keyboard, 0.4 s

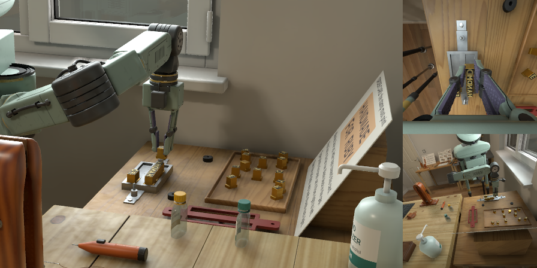R -71 509 1476, 0 100 0, 97 0 -23, 18. Base. Camera 585, 1 31 95, 100 -4 0

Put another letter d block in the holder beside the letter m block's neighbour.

> f22 x4
